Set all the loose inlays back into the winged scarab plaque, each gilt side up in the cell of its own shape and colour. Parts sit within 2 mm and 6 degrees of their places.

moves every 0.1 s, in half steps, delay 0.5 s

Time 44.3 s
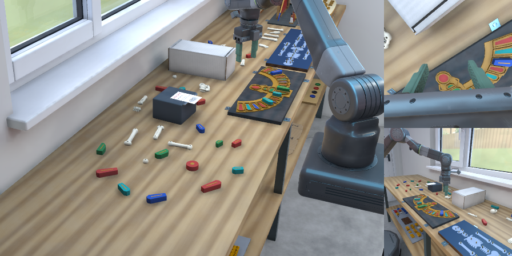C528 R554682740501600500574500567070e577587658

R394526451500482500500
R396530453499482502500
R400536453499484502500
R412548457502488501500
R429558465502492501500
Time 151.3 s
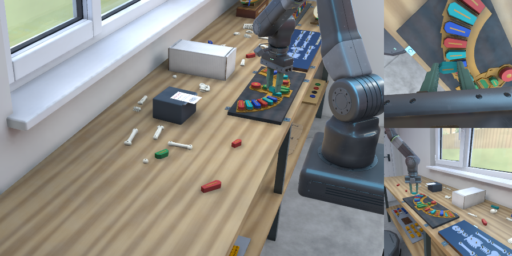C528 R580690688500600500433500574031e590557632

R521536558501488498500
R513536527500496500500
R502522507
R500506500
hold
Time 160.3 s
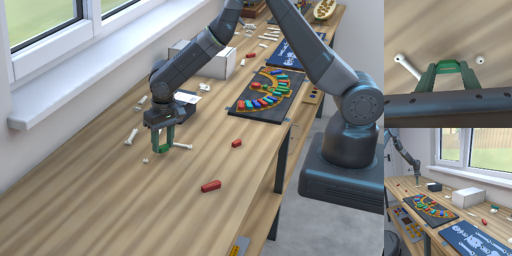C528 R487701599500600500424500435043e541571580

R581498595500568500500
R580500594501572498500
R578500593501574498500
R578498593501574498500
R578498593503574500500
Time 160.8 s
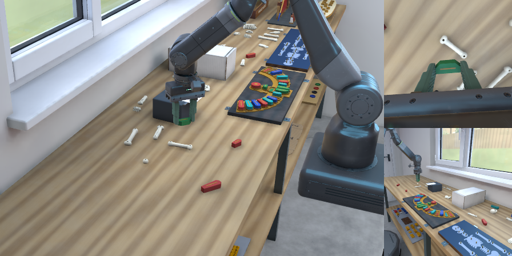C528 R506689622500600500405499468043e557559593

R578500593501574498500
R578500593500572500500
R578498593500572500500
R576498592501574498500
R576498592501574498500
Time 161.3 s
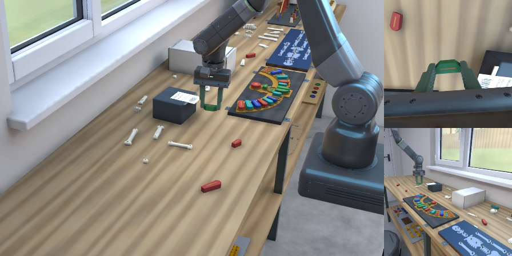C528 R527689648500600500407500536043e566557607

R578498590501574498500
R578498593503574500500
R578500593503572500500
R580498594500568500500
R581498595500560500500
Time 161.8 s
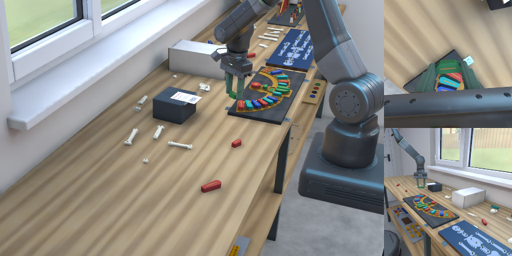C528 R545689671500600499445501584043e573558619

R581500595501550498500
R578512590501536498500
R569524581500524500500
R547534555502514501500
R524536525
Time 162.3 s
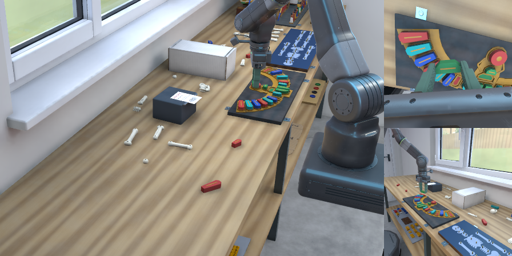C528 R566689697500600500509501600043e582562635

R506522505
R502508501501500498500
hold
R500498497
hold
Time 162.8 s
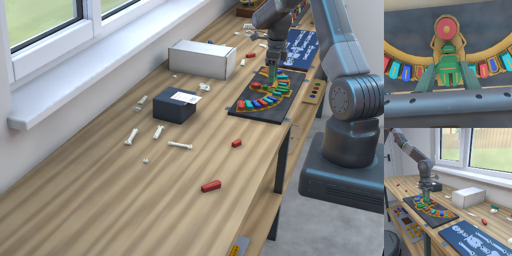C528 R583696718499600500535500594043e590573652

hold
R501496496
R499496494
hold
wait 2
R502514497
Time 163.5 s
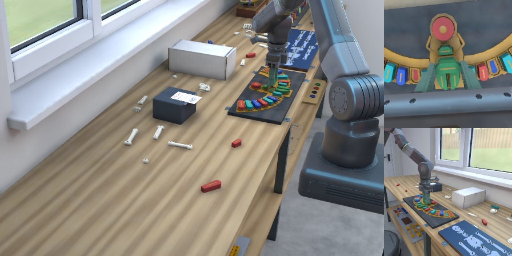C528 R584697718500600500535500594043e590573652

R502530497499500502500
R502528497
R501518498
R500508497
hold
hold
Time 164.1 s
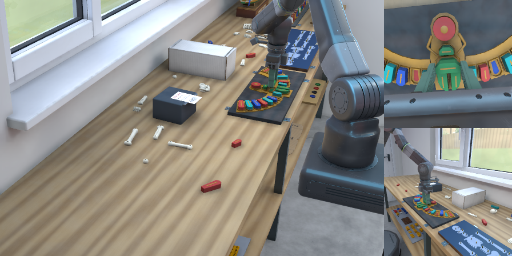C528 R584701718500600500535500594043e590575654

R501500498500500500510
R501500498500500500509
hold
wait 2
R500498497
hold
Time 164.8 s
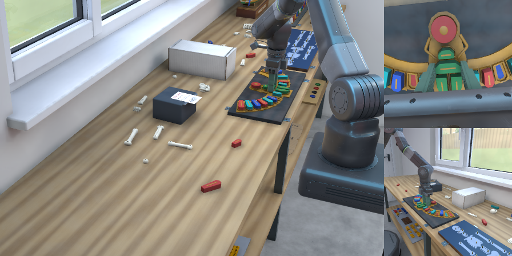C528 R584703718500600500535500594043e589576655

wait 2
R501476496
R498456489
R485446459
R470450426500502500500
R459464397500506500500
R454484384500510500500
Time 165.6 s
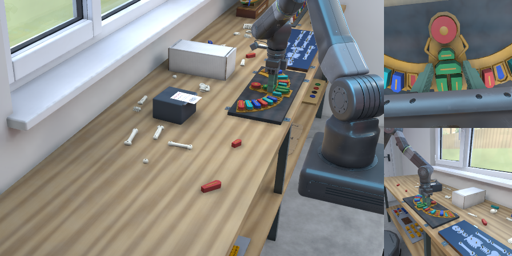C528 R583703718500600500535500594052e589577655

R451496379500514500500
R451500379499516502500
R452500380499516502500
R452498380500516500500
R452498380500516500500
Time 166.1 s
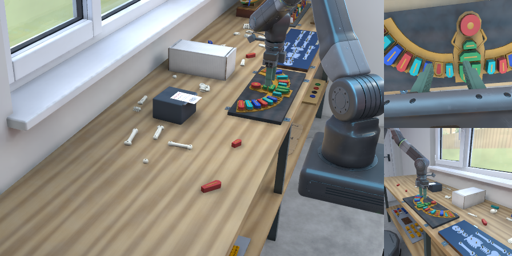C528 R578692704500600500537500593052e588565642

R452498377499516502500
R451498379499516502500
R452500380497516500500
R452500380497516500500
R451502381499514502500
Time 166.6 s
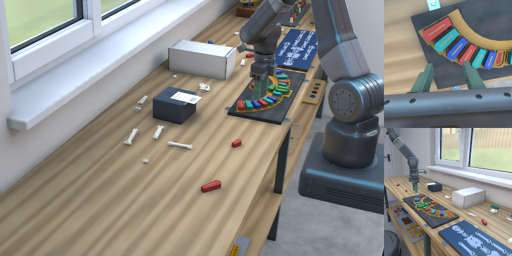C528 R563691668500600501551499586052e581554619

R453518388499510502500
R460536403500508500500
R472544437
R487542470
R496528492
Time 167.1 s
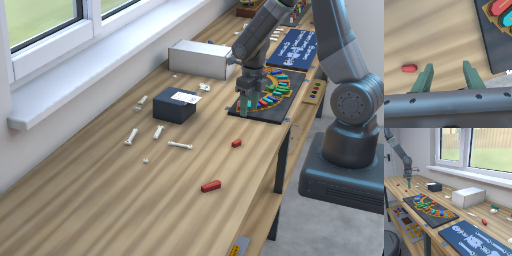C528 R552692638500600500563500578052e576550604

hold
R500500500499500502500
hold
hold
hold
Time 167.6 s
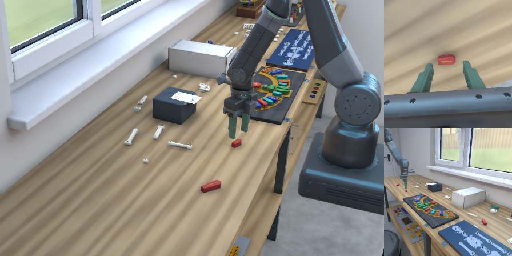C528 R544701617500600501567499574052e563555594

hold
R503500500
R502500501
R502500501
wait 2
R501512498
R501524498498502499500
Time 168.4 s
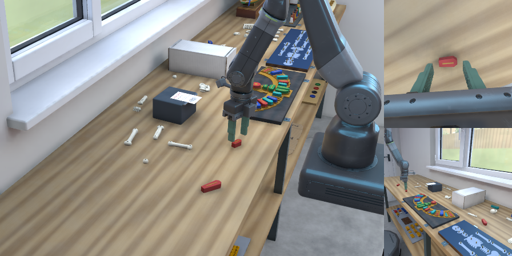C528 R543702617499600500567500574052e563555594

R500526500
R500520500
R501510498
hold
hold
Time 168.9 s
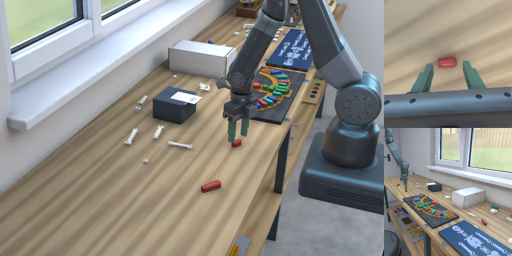C528 R544704617500600500567500574052e561556595

R502498501500500500475
hold
hold
R501500498
hold
hold
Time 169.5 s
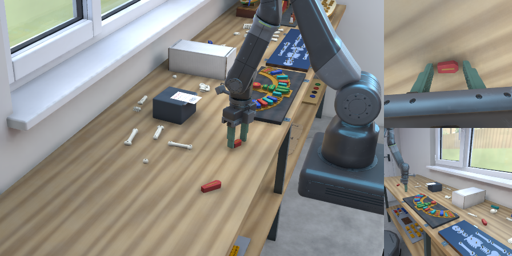C528 R543707617500600500568500573052e557559596

hold
R503480500
R504456505
R514434525500506500500
R526426549500516500500
R542444578500532500500
R553470599501546498500
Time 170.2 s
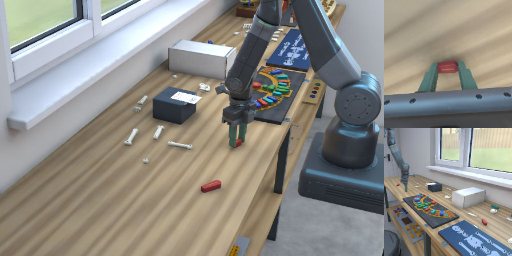C528 R543707617500600499568500573035e557559597

R559490611501558498500
R560498614501566498500
R558500613501568498500
R558502613503568500500
R558502613503568500500
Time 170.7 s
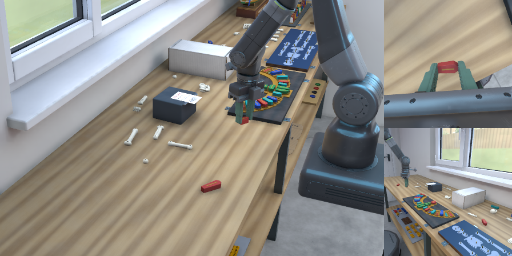C528 R550691631500600499580501561035e574550598

R560502614501568498500
R560500614501568498500
R559502611501564498500
R554510605501550498500
R548520596501534498500
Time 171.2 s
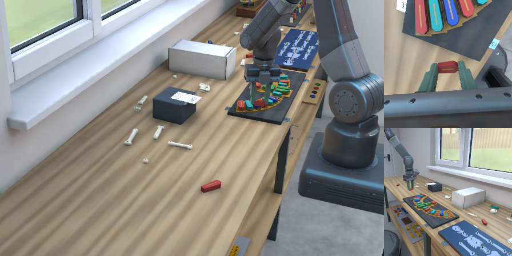C528 R565691661500600499600500504035e582552616

R534532565503520500500
R519536534
R506522512
R502506501500500500500
hold
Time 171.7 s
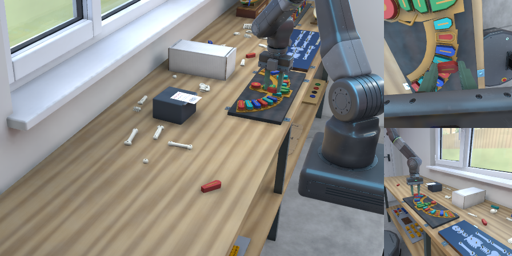C528 R580692691500600499587499451035e589559634

hold
hold
hold
R500498497
hold
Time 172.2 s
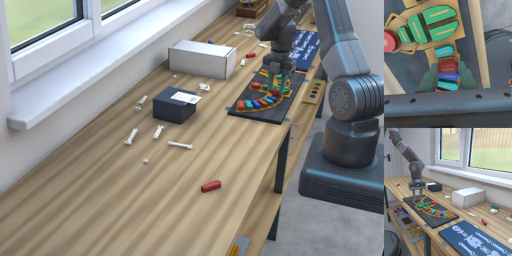C528 R584698699500600500584500446035e590565643

R500498497
hold
hold
R500512497502500501500
R500524497
R502524497502500501500
R501516498
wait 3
R500500497500500500510
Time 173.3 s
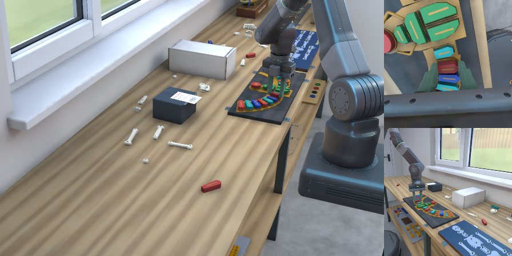C528 R584701698500600500584500446035e589567644

R500500497500500500509
hold
hold
hold
hold
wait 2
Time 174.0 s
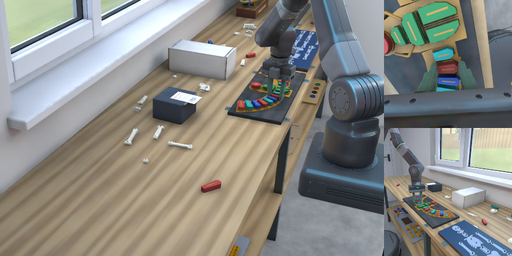C528 R584703698500600500584501446045e589568646

R501480498
R499458492
R486444465500498500500
R472444434500494500530
R459462407500490500500
R453482393500486500500
R452496387500480500500
R450498386500476500500
R450500386499472502500
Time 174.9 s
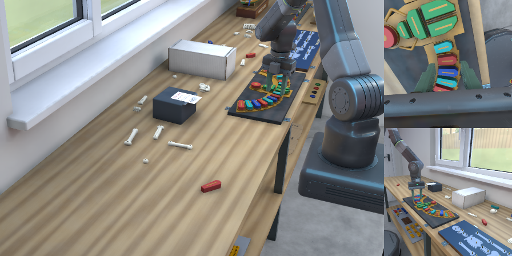C528 R583696695499600500585501447044e590563640

R450500386499468502500
R450500386498466499500
R449498385498466499500
R449498385499466502500
R450500386499466502500
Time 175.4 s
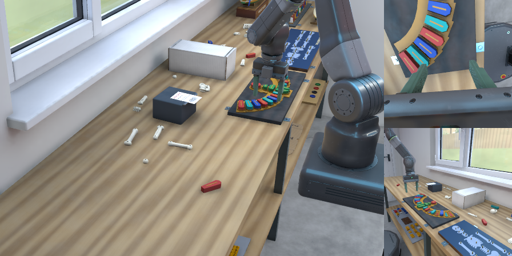C528 R570691667500600501592501460074e585553621

R449500387499466502500
R447500386500466500500
R449500385498466499500
R449500385497466500500
R447500386499466502500
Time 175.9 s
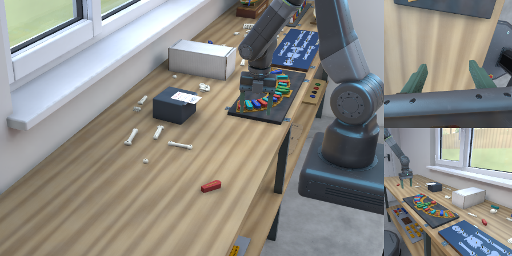C528 R557691636500600501600500490074e579549602

R447500386499466502500
R447500386497468500500
R447500386497470500500
R447500386497474500500
R447504386497478500500
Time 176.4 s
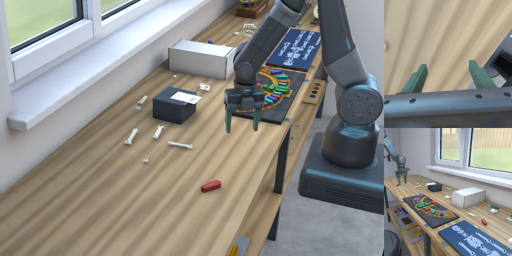C528 R544691606500600501598499522074e575548584

R452522397499484502500
R460542413500490500500
R473548445498494499500
R488544476
R496526495
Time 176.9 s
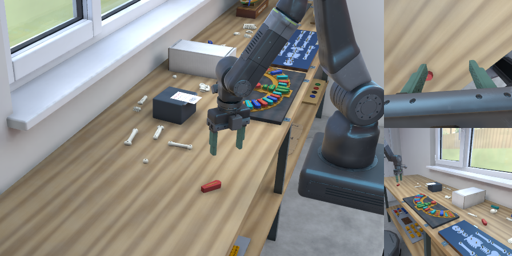C528 R529691572500600501587500550074e570550564

R500508500499500502500
hold
R502498501
hold
hold
